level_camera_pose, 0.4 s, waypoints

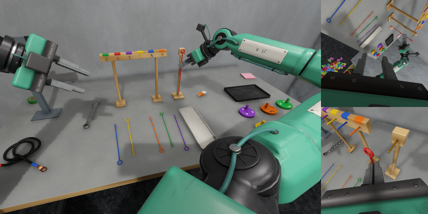R 99 274 685, -66 62 43, 57 4 82, 2. L -202 187 357, 67 62 41, 25 -70 67, 36. Camera 497, 0 60 80, 100 0 0
R525569421434562543557504582002 L450547339567562541525430567036

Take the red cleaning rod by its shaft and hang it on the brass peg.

R527571423434563541557505582000 L450547339567562541524430567036
